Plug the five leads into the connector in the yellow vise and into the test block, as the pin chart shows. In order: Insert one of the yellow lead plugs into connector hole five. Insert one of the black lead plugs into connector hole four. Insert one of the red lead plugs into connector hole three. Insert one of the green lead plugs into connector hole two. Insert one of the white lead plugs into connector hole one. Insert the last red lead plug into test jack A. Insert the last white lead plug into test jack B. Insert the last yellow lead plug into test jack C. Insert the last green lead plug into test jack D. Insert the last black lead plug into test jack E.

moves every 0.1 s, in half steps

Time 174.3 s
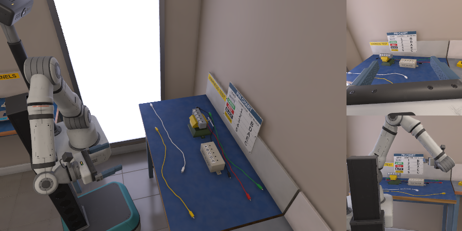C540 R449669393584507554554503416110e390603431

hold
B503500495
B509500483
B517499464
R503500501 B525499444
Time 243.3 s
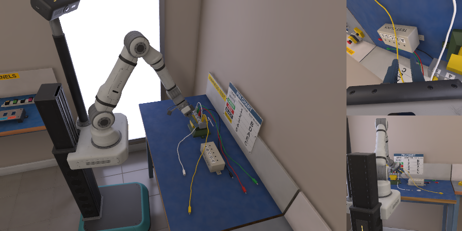C540 R540726494557565450503560580024e463609501

R535512415526528495500
R536512416524528496500
R538512420523530495500
R540512419521530496500
R541512418521530496500
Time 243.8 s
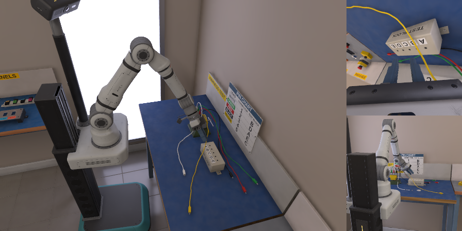C540 R551730469546575452531538587024e470611488

R544512421521532496500
R545514423521532496500
R548514423518532495500
R548514423518534495500
R550516426517534496500
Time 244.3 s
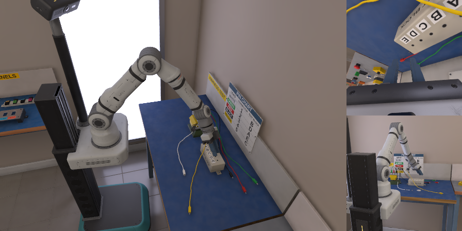C540 R563733447535582454558520579024e479618476

R553516427517534496500
R555516428517534496500
R555518428515534497500
R557520431512534497500
R559522433512536497500
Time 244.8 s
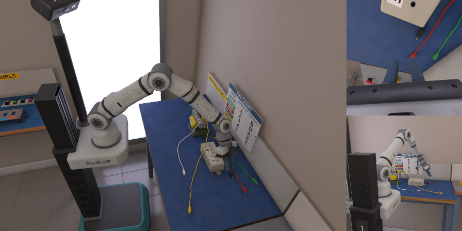C540 R578738428523588458581507559024e491631465

R561524436512536497500
R561528440512536497500
R554532450511532498500
R545534463508528497500
R531530477503520498500
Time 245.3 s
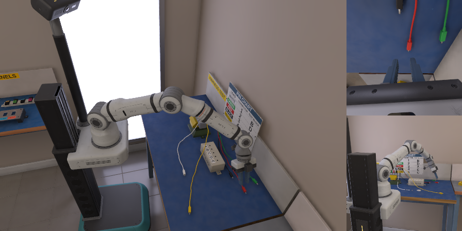C540 R592746413512592462595501531024e503655456

R517528489502512499500
R507516496
hold
hold
hold
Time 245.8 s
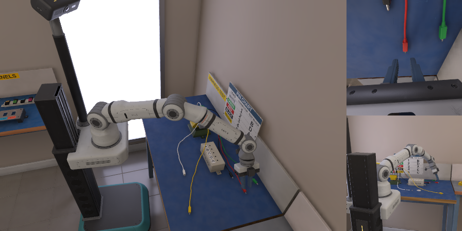C540 R595750411510592462597500526024e505661455

R502510506500504500500
R500522512500506500500
R500534514500508500500
R500534512499508498500
R500534507500506500500
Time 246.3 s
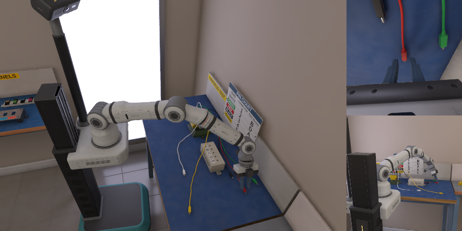C540 R595757414508592462598500521024e507666456

R499528503500504500500
R500522500
R500514500
R500508500
hold
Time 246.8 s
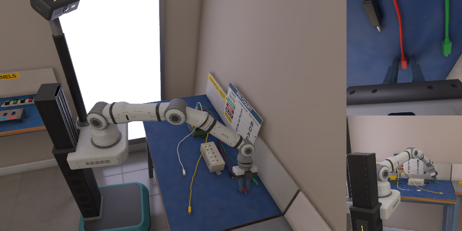C540 R595761414508592461598500519024e508669456

R500508500500500500476
hold
hold
R500508500501500502500
hold
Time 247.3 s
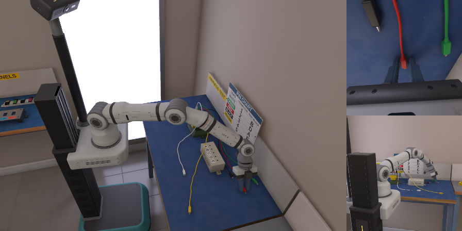C540 R595761415508592461598499519017e508669456

hold
hold
hold
hold
hold
R493484500508504504500
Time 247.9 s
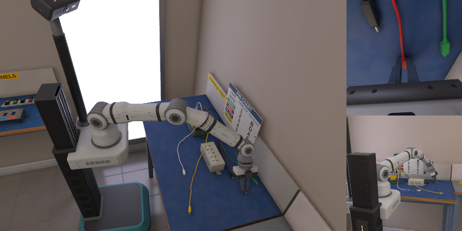C540 R595761415508592462598499519010e508669456

R491462504516508506500
R488440508524512503500
R481438515531514503500
R474442522535516503500
R467450529535516503500
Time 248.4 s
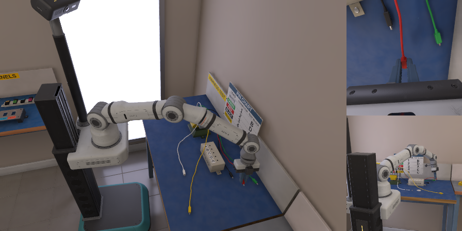C540 R590746419502599486600499506010e505662452

R458458535535516503500
R456464539535516503500
R452470539534516501500
R451474542536516500500
R451476542535516499500
